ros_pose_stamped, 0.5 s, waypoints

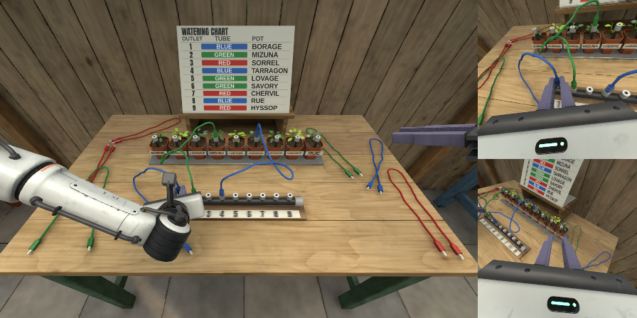R 514 -379 286, 70 45 -56, 54 -84 0, 24. L 495 177 92, 78 22 -59, 26 -96 -1, 13. Base. Head 0 45. Camera 151 0 575, 70 0 -71, 0 -100 0
right_pose: {position: {x: 0.5144, y: -0.3793, z: 0.2857}, orientation: {x: -0.847, y: -0.250, z: -0.451, w: 0.131}}
right_gripper: {position: 0.0244}
left_pose: {position: {x: 0.4948, y: 0.1771, z: 0.0920}, orientation: {x: -0.883, y: -0.117, z: -0.450, w: 0.064}}
left_gripper: {position: 0.0134}
base: {forward: 0.0000, left: 0.0000, turn_left: 0.000}
head: {pan: 0.001, tilt: 0.792}

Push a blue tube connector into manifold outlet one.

right_pose: {position: {x: 0.5138, y: -0.3803, z: 0.2861}, orientation: {x: -0.847, y: -0.252, z: -0.449, w: 0.132}}
left_pose: {position: {x: 0.4948, y: 0.1771, z: 0.0880}, orientation: {x: -0.883, y: -0.117, z: -0.450, w: 0.064}}
left_gripper: {position: 0.0004}
base: {forward: -0.0003, left: 0.0000, turn_left: 0.000}
